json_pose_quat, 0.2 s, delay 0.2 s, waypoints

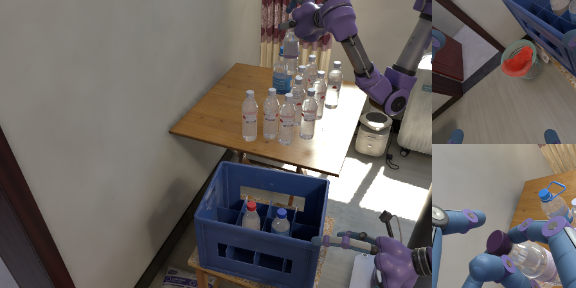R 428 -494 1181, 5 -92 -40, -3 40 -92, 2, tips 0 -47 179, 19 1 171, 0 -26 113, -21 1 172. L 638 238 836, 66 -52 -54, -60 -80 2, 195, tips 0 110 179, 110 0 179, 0 -110 179, -110 0 179. Camera 1063 704 1674, -21 -77 -60, -95 30 -5
{"right": {"position": [0.428, -0.494, 1.181], "rotation": [0.014, -0.028, 0.835, -0.549], "gripper": 0.002, "thumb": [0.000, -0.047, 0.179], "index": [0.019, 0.001, 0.171], "middle": [0.000, -0.026, 0.113], "ring": [-0.021, 0.001, 0.172]}, "left": {"position": [0.638, 0.238, 0.836], "rotation": [0.163, 0.834, -0.274, 0.451], "gripper": 0.195, "thumb": [0.000, 0.110, 0.179], "index": [0.110, 0.000, 0.179], "middle": [0.000, -0.110, 0.179], "ring": [-0.110, 0.000, 0.179]}}

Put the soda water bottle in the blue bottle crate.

{"right": {"position": [0.494, -0.470, 1.145], "rotation": [0.094, -0.154, 0.847, -0.501], "index": [0.006, 0.000, 0.164], "middle": [0.000, -0.026, 0.114], "ring": [-0.009, 0.001, 0.165]}}
